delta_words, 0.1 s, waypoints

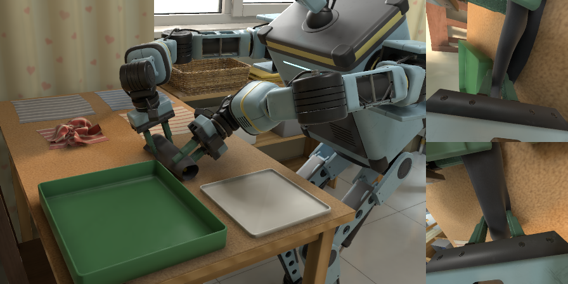R -118 476 1061, 27 95 15, -81 31 -50, 40. L -59 477 960, -70 56 -44, 49 83 29, 20. Base. Camera 506, 2 40 92, 100 -5 0

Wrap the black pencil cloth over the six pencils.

R right 0 tipaway 0 close 1 L up 1 tipaway 0 close 2 B500500500
